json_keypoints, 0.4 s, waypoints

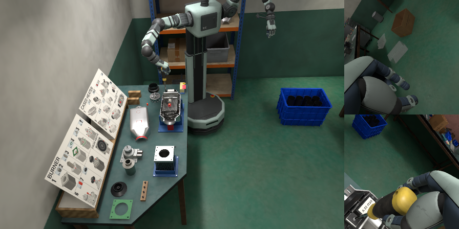R 483 -526 1114, -8 -2 -100, 42 90 -6, 24, tips 13 18 104, 20 57 105, 5 54 104, -8 36 47. L 455 328 1151, -1 1 -100, -95 30 1, 5, tips 13 -26 104, 13 -52 106, 5 -36 63, -9 -34 56. Base. Camera 1854 -951 2060, -70 23 -68, 38 92 -7
{"right": {"points": [493.1, -523.1, 1233.2, 473.8, -545.7, 1114.8, 492.5, -505.8, 1112.4], "thumb": [12.9, 18.5, 104.4], "index": [19.8, 56.7, 105.5], "middle": [4.8, 53.6, 104.0], "ring": [-8.5, 36.4, 46.8]}, "left": {"points": [455.6, 326.6, 1271.2, 442.6, 332.1, 1151.3, 466.5, 324.5, 1151.0], "thumb": [12.9, -26.4, 104.3], "index": [13.1, -51.9, 105.7], "middle": [5.5, -36.4, 62.7], "ring": [-8.5, -34.0, 55.5]}, "base": [0.0, 0.0, 0.000]}

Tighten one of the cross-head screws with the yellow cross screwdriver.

{"right": {"points": [492.7, -523.2, 1226.3, 476.6, -539.1, 1107.5, 489.0, -512.7, 1105.9], "thumb": [15.7, 41.6, 97.3], "index": [17.7, 42.8, 100.8], "middle": [4.7, 43.7, 99.3], "ring": [-8.4, 36.4, 46.8]}, "left": {"points": [455.0, 327.0, 1271.3, 442.0, 332.5, 1151.4, 466.1, 324.8, 1151.1], "thumb": [12.8, -25.6, 104.9], "index": [12.8, -52.1, 105.4], "middle": [5.4, -36.7, 62.9], "ring": [-8.5, -34.0, 55.6]}, "base": [0.0, -0.2, 0.000]}
